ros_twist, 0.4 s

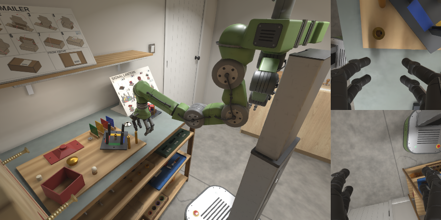R 164 -463 89, 0 0 -100, 0 100 0, 126, tips 18 -74 147, 18 74 147, -18 74 147, -18 -74 147. L 453 353 60, 0 0 -100, 97 24 0, 56, tips 19 36 147, 18 -36 147, -18 -36 147, -18 36 147. Base. Camera -237 794 635, 66 -58 -48, -65 -76 3

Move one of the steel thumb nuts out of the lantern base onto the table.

right_twist: {linear: {x: 0.000, y: 0.000, z: 0.000}, angular: {x: 0.00, y: 0.00, z: 0.00}}
right_gripper: {position: 0.126}
right_thumb: {thumb_x: 0.000, thumb_y: 0.000, thumb_z: 0.000}
right_index: {index_x: 0.000, index_y: 0.000, index_z: 0.000}
right_middle: {middle_x: 0.000, middle_y: 0.000, middle_z: 0.000}
right_ring: {ring_x: 0.000, ring_y: 0.000, ring_z: 0.000}
left_twist: {linear: {x: 0.078, y: -0.067, z: 0.001}, angular: {x: 0.00, y: 0.00, z: 0.43}}
left_gripper: {position: 0.039}
left_thumb: {thumb_x: 0.000, thumb_y: -0.015, thumb_z: -0.002}
left_index: {index_x: 0.000, index_y: 0.017, index_z: -0.003}
left_middle: {middle_x: 0.000, middle_y: 0.016, middle_z: -0.002}
left_ring: {ring_x: 0.000, ring_y: -0.017, ring_z: -0.003}
cmd_vel: {linear: {x: 0.000, y: 0.000}, angular: {z: 0.000}}
